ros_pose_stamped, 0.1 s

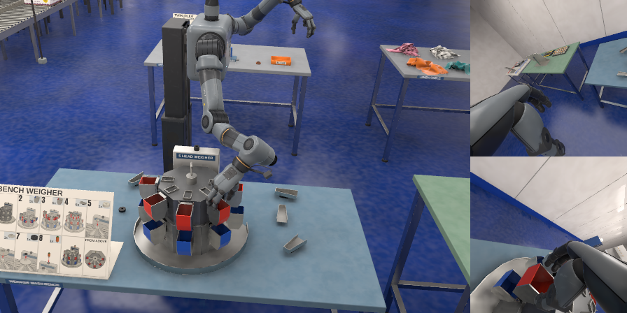R 197 -739 976, -22 19 -96, -67 -74 0, 54, tips 17 10 124, 27 81 125, 6 81 125, -13 42 57. L 469 281 1313, 1 1 -100, -86 51 0, 69, tips 17 -4 124, 27 -89 125, 6 -89 125, -13 -40 67. Base. Camera 315 -1935 1865, -6 86 -51, 99 9 5
right_pose: {position: {x: 0.1969, y: -0.7386, z: 0.9764}, orientation: {x: -0.923, y: 0.355, z: 0.138, w: 0.051}}
right_gripper: {position: 0.0542}
right_thumb: {thumb_x: 0.0166, thumb_y: 0.0104, thumb_z: 0.1237}
right_index: {index_x: 0.0267, index_y: 0.0811, index_z: 0.1252}
right_middle: {middle_x: 0.0056, middle_y: 0.0810, middle_z: 0.1250}
right_ring: {ring_x: -0.0135, ring_y: 0.0418, ring_z: 0.0569}
left_pose: {position: {x: 0.4692, y: 0.2806, z: 1.3125}, orientation: {x: -0.496, y: 0.868, z: 0.003, w: 0.005}}
left_gripper: {position: 0.0691}
left_thumb: {thumb_x: 0.0170, thumb_y: -0.0036, thumb_z: 0.1237}
left_index: {index_x: 0.0274, index_y: -0.0892, index_z: 0.1249}
left_middle: {middle_x: 0.0056, middle_y: -0.0892, middle_z: 0.1246}
left_ring: {ring_x: -0.0131, ring_y: -0.0405, ring_z: 0.0667}
base: {forward: 0.0000, left: 0.0000, turn_left: 0.000}

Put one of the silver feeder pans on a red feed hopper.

right_pose: {position: {x: 0.2183, y: -0.7353, z: 1.0002}, orientation: {x: -0.945, y: 0.294, z: 0.139, w: 0.045}}
right_gripper: {position: 0.0681}
right_thumb: {thumb_x: 0.0166, thumb_y: 0.0035, thumb_z: 0.1237}
right_index: {index_x: 0.0275, index_y: 0.0888, index_z: 0.1252}
right_middle: {middle_x: 0.0056, middle_y: 0.0887, middle_z: 0.1250}
right_ring: {ring_x: -0.0135, ring_y: 0.0418, ring_z: 0.0629}
left_pose: {position: {x: 0.4690, y: 0.2806, z: 1.3127}, orientation: {x: -0.496, y: 0.868, z: 0.003, w: 0.005}}
left_gripper: {position: 0.0694}
left_thumb: {thumb_x: 0.0171, thumb_y: -0.0037, thumb_z: 0.1236}
left_index: {index_x: 0.0276, index_y: -0.0889, index_z: 0.1248}
left_middle: {middle_x: 0.0056, middle_y: -0.0889, middle_z: 0.1246}
left_ring: {ring_x: -0.0132, ring_y: -0.0404, ring_z: 0.0668}
